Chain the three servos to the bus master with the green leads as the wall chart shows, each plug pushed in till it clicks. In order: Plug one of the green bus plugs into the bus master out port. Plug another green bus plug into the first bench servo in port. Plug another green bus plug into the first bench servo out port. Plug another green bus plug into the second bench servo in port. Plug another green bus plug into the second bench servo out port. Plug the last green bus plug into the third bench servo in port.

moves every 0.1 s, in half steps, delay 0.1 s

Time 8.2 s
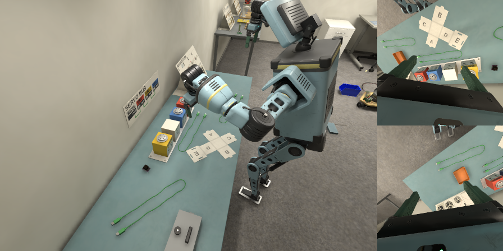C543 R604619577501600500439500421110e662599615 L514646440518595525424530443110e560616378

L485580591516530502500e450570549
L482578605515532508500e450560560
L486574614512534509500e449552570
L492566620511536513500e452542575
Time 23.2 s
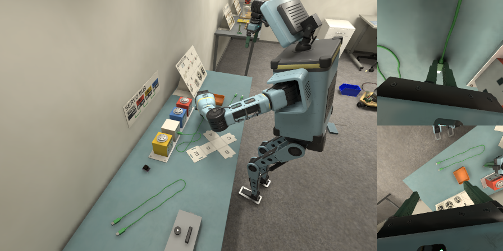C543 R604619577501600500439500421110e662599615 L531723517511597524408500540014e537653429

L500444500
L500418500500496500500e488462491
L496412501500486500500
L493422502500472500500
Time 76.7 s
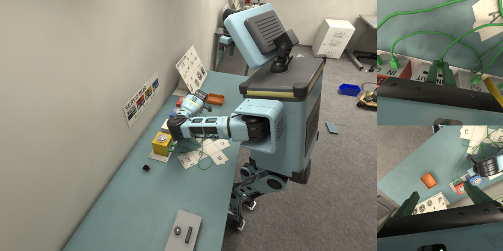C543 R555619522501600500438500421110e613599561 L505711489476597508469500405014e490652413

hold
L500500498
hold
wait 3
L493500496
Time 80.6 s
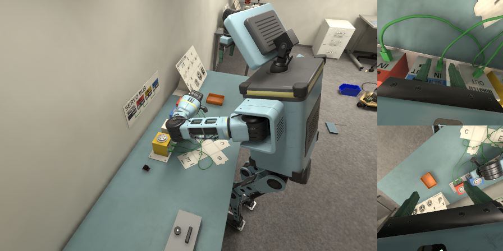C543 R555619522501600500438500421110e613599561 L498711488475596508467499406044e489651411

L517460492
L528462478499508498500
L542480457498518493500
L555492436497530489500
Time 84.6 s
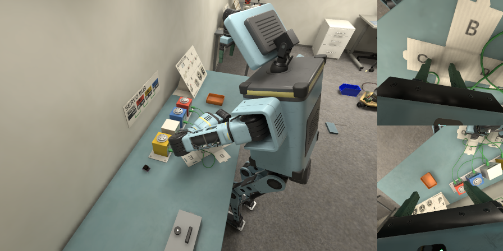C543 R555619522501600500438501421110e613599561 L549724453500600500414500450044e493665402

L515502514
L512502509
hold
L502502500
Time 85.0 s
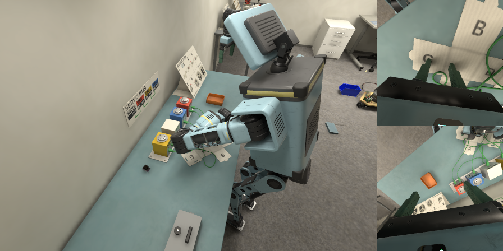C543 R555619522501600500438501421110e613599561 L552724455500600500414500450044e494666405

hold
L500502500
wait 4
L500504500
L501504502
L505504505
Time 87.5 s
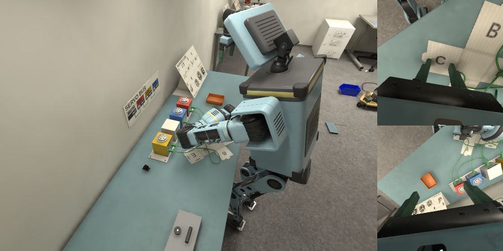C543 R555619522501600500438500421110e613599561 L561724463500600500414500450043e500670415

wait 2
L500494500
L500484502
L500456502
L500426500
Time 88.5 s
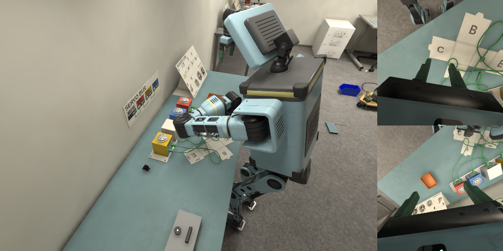C543 R555619522501600500438500421110e613599561 L561700463500600500414500450044e496658422

L502444499e489444518
L500472500e494466509
Le495484503
hold
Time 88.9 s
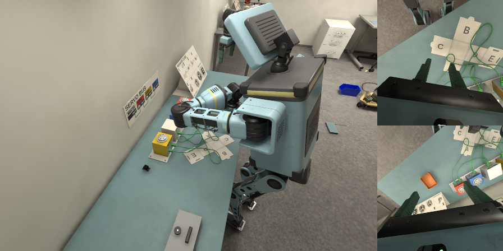C543 R555619522501600500438500421110e613599561 L561689463500600500414500450044e493644427

L500500500
hold
hold
hold
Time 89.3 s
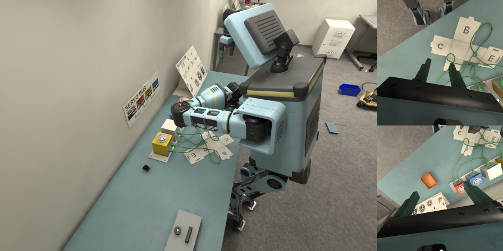C543 R555619522501600500438500421110e613599561 L561689463500600500414499450044e493643427

hold
hold
hold
hold
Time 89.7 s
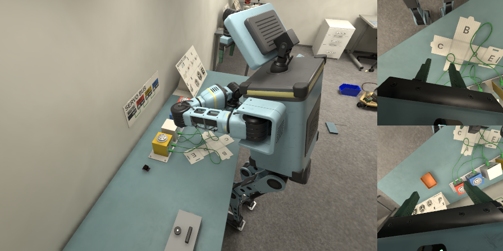C543 R555619522501600500438500421110e613599561 L561689463500600499414499450044e493643427

hold
hold
hold
hold
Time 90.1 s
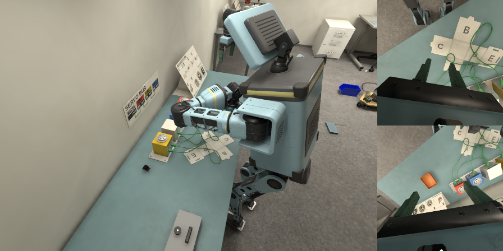C543 R555619522501600500438500421110e613599561 L561689463500600499414499450044e493643427

done
